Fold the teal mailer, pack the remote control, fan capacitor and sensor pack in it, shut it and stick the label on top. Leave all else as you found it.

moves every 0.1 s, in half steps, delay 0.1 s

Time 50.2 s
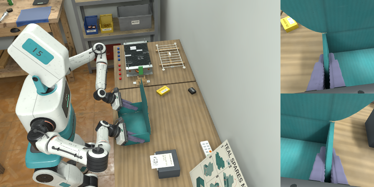C543 R483800465577563512516500401009e439726389 L473796525578561512516499401009e418724586

hold
hold
L510516508503494501500
L510526508503498501500
L510540508503502501500
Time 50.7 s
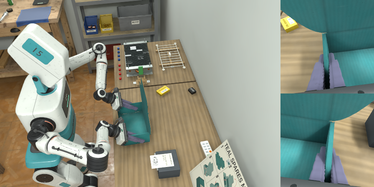C543 R483800465577563512516500401009e439726389 L473796525578561512516499401009e418724586

L510554508
L509564509
R503522501 L506558508
hold
hold
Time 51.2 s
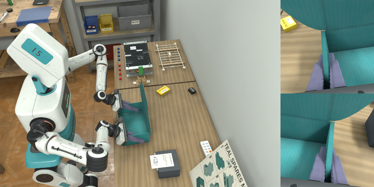C543 R483800465577563512516500401009e439726389 L474799525579560512515500401010e419726585

L506542508500500500506
L509540509501500497504
hold
hold
hold
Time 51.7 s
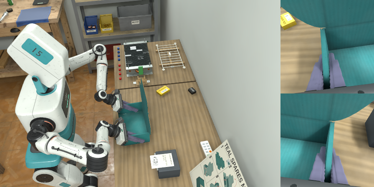C543 R483800465577563512516500401009e439726389 L474800525577562512515500401010e418726586

R501508502 L506516504
R498496501501494497517 L503498501503500497517
R498494501 L500494500
L503492501
L504496500500502496500
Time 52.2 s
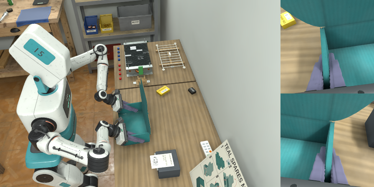C543 R483799465577562512516500401009e438725389 L473800525577563512515500401009e419726585

hold
hold
R501496497498498501500 L499496503501498502500
R489472496496500511500 L487472501499498512500
R478444495497502521500e487436491 L477444498497500521500
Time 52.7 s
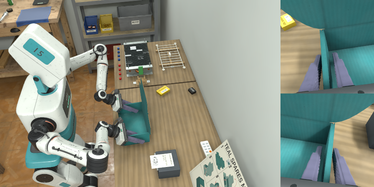C543 R483798465577562514518500402026e438725388 L474799525577562512515500401026e419725585

R471430496497504526500 L470432496497500526500
R470430496496504529500 L469430495496500529500
R470432496496504529500 L470432496496500529500
R473430490496502529500 L465436496497500526500e476450509
R488426464493502532500 L443462491499500516500e485462500
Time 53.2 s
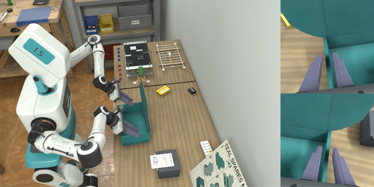C543 R475780464561579510515500401026e433707385 L466780524561579509515500401026e412710590

R503420439493502536500 L428488487
R509418430494502540500 L450502492
R510418427496500539500 L484502499
R511420429493498538500
R509420430493500538500
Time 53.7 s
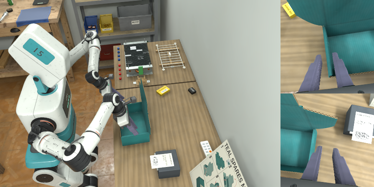C543 R475758448532595505514500401026e424700376 L454775522555583509515500401026e410704590

R509418430493500538500
R508424432493500536500
R505454458495500522500 L500502500
R502486486
hold
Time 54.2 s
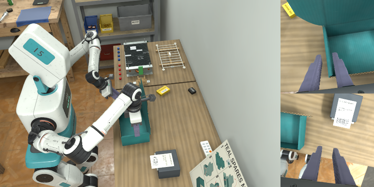C543 R477738432500600501515501401026e426695382 L454775522555583509515500401026e410704590

hold
hold
hold
R502502499 L498500501
hold
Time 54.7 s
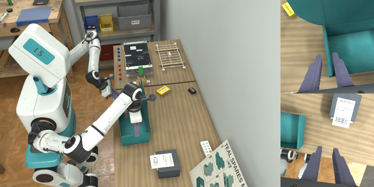C543 R477738431500600500515500401026e426695382 L454775522555583509515500401026e410704590

L498500501
hold
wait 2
B503500504
B514500515
R503502501 B528501531
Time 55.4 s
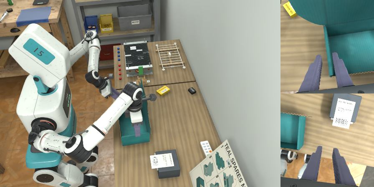C543 R480737434500600501517500401026e430695384 L454775525555583510517500401026e410704591

R506504504 B542502546
R504504505 B552503557
L501502502 B557503563
B558503564
R501500502 L498500501 B554503560
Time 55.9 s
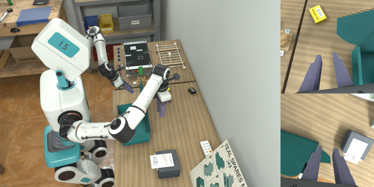C543 R515738469500600500538500407026e476695410 L470776552552583521537500407026e412705608

B546502552
R497498499 B535502540
B522501525
L499498498 B508500509
R497498495 L500498496
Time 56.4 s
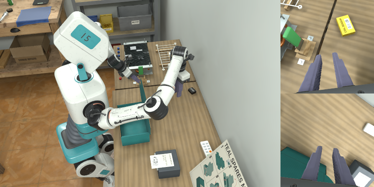C543 R532738495499600500549500413026e500695430 L476776571548583527549500413026e411705618

hold
L500500500
hold
R500500500
hold
hold
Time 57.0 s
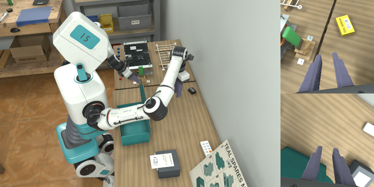C543 R531738493500600500549500413026e500695429 L476775570549583528549500413026e412704618

R528524474501532497540 L472496478494500511500
R553548449502562495540 L441490454488500521500
R558562436501572493540 L435484444487500524500
R550564437500574491540 L435484446487500524500
R545566435500574491539 L435486460488500521500
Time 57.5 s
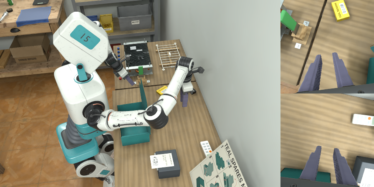C543 R541749482504600500507500400041e500699422 L465773561536591520549500413026e413702616

R542566434500572491500e491522458 L439490473490500520500
R545564435498574490500 L463496486492500512500
R548560436496574491500
R553560438495574494500
R559556437493576494500 L500500500
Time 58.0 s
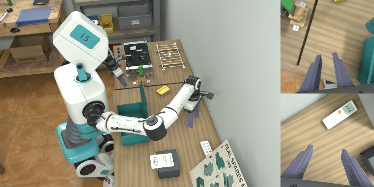C543 R556768463510599491434500425069e499708413 L455771556526595514549500413026e412700616

R563554440493574494500
R564556444493572494500
R562562449493564494500
R553562458494554496500
R530540475497532497500
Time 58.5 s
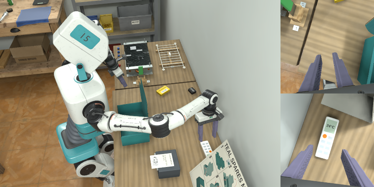C543 R571783449504598481403499475069e504713420 L454771556526595514549500413026e412700616

R510512493
hold
hold
R501500502
hold
hold
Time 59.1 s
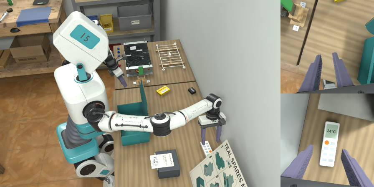C543 R573786447504598479401500484069e506715424 L454771556526596514549500413026e412700616

R500498500
hold
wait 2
R497528493500500500492
R493558485e498516486
R494572483e499518489
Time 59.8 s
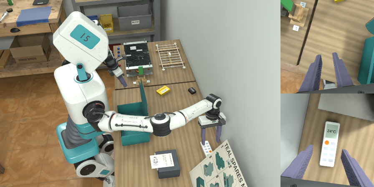C543 R573788447504598480401500483069e506716423 L454771556526596514549500413026e412700616

R496566486e501522493
R499548494
R501528497
R500512500
hold
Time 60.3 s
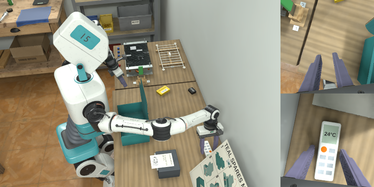C543 R572803444503598479401500484061e506721422 L454771556526596514549500413026e411700616

R500500500
R500498500500500500477
hold
R500500500
hold
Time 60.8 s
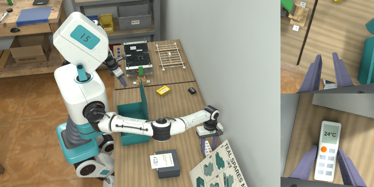C543 R572803444504598479401500483045e506721422 L454771556526596514549500413026e411700616

hold
hold
hold
R500500500500500500490
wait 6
R496454511501502502500
R493406523503504501500
R485390538504506500500
R474398548504508500500
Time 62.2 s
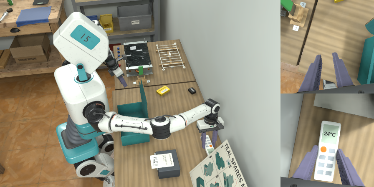C543 R571790447503598481401500485045e505717422 L454771556526596514549500413026e411700616

R466406555505508502500
R462412560507510501500
R456416562507512501500
R451418565507510501500
R448422564507510501500e491460513
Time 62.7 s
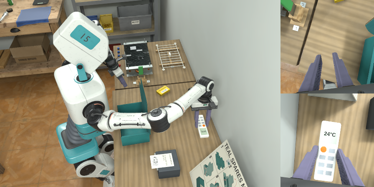C543 R559763465501599487400501495045e503705424 L454771556526596514549500413026e411700616

R445424561507510501500e491462513
R440426561507510501500e489464514 L500500500
R436428561507510501500e489466514
R434430562507510501500e488466517
R433432560507510501500e486464517
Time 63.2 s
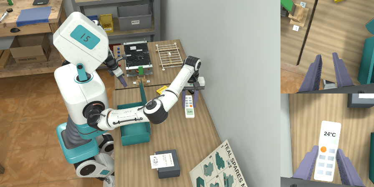C543 R544744480500600493400501504045e500697427 L455771556526596514549500413026e411700616

R428434558507508501500e480454518
R425436557507508501500e475450518
R422440556506508499500e476456520
R420442555504506500500e477462522
R415446550504506500500e477466522
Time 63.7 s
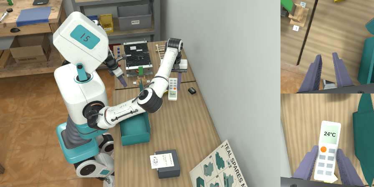C543 R524727496501600499401501512045e494685431 L455771556526596514549500413026e411700616

R410450548504506500500e476466520
R406458544e474466521
R400466542503502501500e473468519
R395480535e474472516
R394494527499498503500e475476514
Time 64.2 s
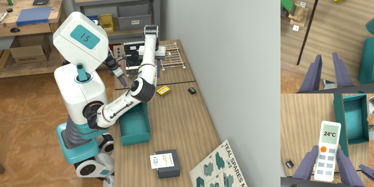C543 R497715508501600502401501516045e487675437 L455771556526596514549500413026e411700616

R394518514497494503500e481482507
R400540502495490503500e487488501
R413560488493488503500e497496497
R426578477490486502500
R444590469490486502500
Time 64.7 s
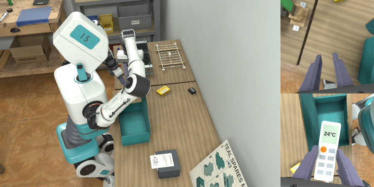C543 R470725509500600496400501509045e483670439 L454771556526596514549500413026e411700616

R457598465490486502500
R469602461490484502500
R477602460489484501500
R486602460489486501500
R493604461489486501500
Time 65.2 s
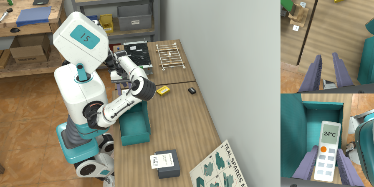C543 R460753499501599486400500494045e488675439 L454771556526596514549500413026e411700616

R502606466491486500500
R508600474493488499500
R507560486496492500500
R503518497
hold
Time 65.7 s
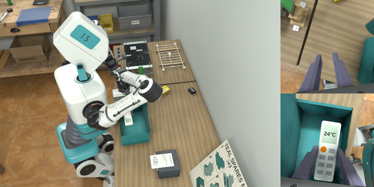C543 R461776492503598479401500484045e495684446 L455771556526596514549500413026e411700616

hold
R503528501e501504513
R503560501e510516526
R503572501e516524534
R502570499
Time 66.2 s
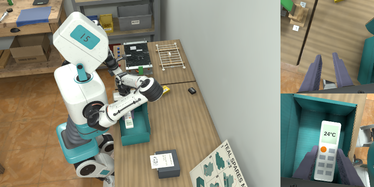C543 R462786492503598479401500484045e497687451 L455771556526595514549500413026e411700616

R500570500
R500568500
R500550500
R500530500502500499511
R500514500
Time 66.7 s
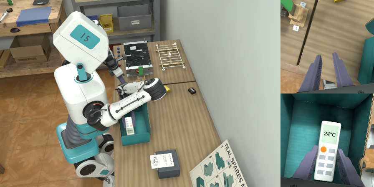C543 R462801492503598479401500484045e501694458 L455771556526596514549500413026e411700616

hold
hold
hold
hold
R501456502
R501412502
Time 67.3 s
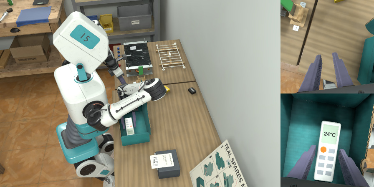C543 R462802492503598480401500484056e501695459 L454771556526596514549500413026e411700616

R500398500e476448447
R499400498e473454451
R500402500e475464456
R500412500e479472464
R499448498
